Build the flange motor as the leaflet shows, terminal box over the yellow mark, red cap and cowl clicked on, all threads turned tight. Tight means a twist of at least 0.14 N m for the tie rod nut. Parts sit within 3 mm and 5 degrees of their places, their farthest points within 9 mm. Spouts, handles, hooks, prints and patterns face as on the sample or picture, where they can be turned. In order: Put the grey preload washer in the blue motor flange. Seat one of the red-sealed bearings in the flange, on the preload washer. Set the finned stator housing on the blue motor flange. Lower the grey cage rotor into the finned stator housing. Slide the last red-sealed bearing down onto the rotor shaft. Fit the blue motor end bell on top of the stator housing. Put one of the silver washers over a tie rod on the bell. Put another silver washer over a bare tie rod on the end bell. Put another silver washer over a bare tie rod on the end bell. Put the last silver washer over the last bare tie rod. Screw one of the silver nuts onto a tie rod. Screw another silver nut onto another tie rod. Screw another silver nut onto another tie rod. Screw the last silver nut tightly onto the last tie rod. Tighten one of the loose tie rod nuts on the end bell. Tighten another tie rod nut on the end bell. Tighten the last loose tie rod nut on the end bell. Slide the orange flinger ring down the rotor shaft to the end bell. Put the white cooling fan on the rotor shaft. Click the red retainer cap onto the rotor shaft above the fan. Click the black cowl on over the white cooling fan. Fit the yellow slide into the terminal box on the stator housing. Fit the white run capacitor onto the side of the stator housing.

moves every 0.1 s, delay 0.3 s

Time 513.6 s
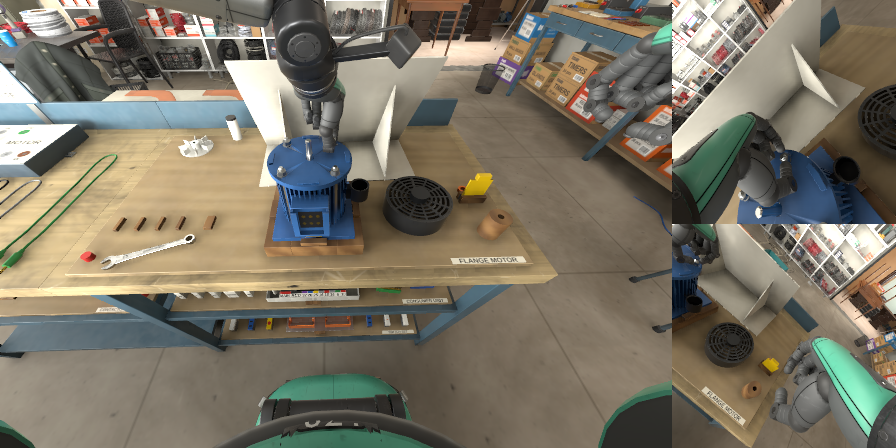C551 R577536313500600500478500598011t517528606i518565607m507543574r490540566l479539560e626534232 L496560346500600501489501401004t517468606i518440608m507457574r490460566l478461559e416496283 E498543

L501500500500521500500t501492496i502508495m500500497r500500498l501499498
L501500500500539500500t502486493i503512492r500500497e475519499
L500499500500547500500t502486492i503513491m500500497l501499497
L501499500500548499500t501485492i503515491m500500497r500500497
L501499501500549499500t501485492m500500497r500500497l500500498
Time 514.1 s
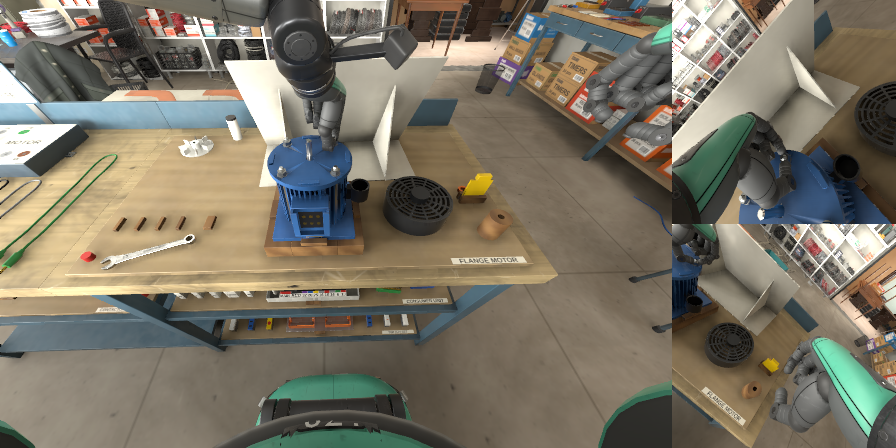C551 R577536313500600500478500598011t517528606i518565607m507543574r490540566l479539560e626534232 L496560346500600500476500403002t517467606i519443608m507457573r490460566l479461559e414498283 E498543

L501499500500549499500m500500497r500500497l500500498e500533513
L502499500500549499500m500500497r500500497l500500498
L502499500500549499500
L502499500500549499500m500500497r500499497l500499498e531519518
L501499500501543500500t501490495i502511494m500500499r500500499l500500499
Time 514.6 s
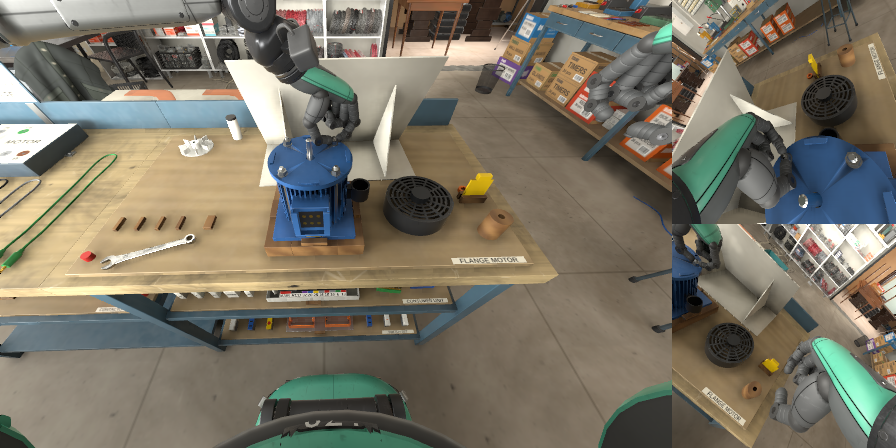C551 R577536313500600500478500598011t517528606i518565607m507543574r490540566l479539560e626534232 L496560346500600500407499462001t518466606i519443609m507456568r491460560l479460554e408517289 E498543

L501499500501528500500t500498499i500503499m500500501r500500501l500500501
L500499500500512500500t500501500i500499500
L500499499500501500500t500502500i499498500
L499500500500491501500t500503500i500497500
L498500500500473501500t500503500i499497500
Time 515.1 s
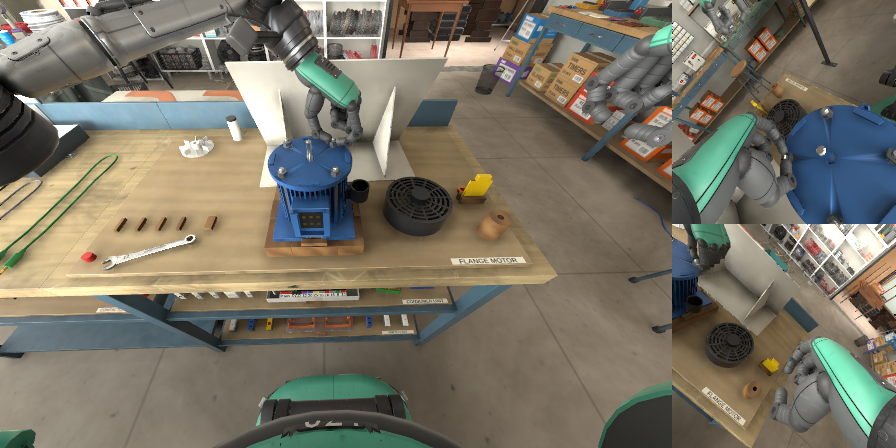C551 R577536313500600500478500598011t517528606i518565607m507543574r490540566l479539560e626534232 L497560346500600500404500528001t518466607i520443609m507456565r491460558l479460553e420523295 E498543

L498500500500457501500t499506500i498492499m500500502r500500502l500500501e465486483
L498500499500449500500t499504500m500500505l501502503
L499500499500454499500m500500506r500500502l500501504e478473482
L500499499501473499500r500500502l500501504
Lm499500503r500500502l500500502
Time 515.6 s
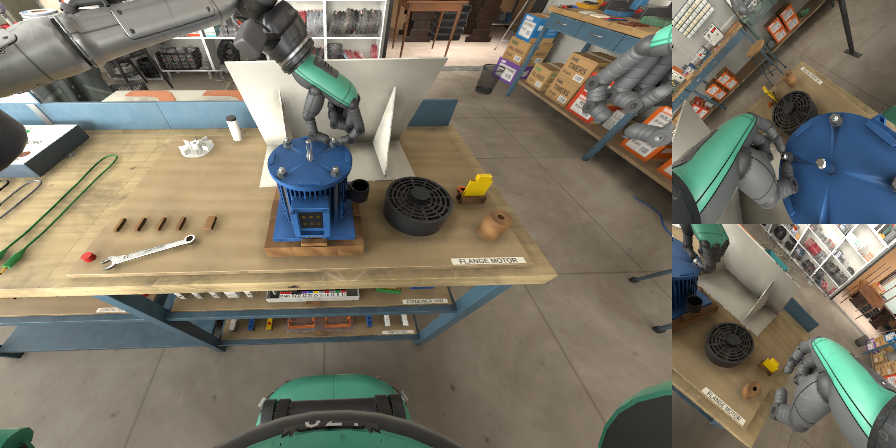C551 R577536313500600500478500598011t517528606i518565607m507543574r490540566l479539560e626534232 L497560346499600500400499495008t518471607i518438609m507456567r491460560l478460554e412521291 E498543

Lr500500502l500500502
Lr499500502
hold
Lr500500502
L500498499
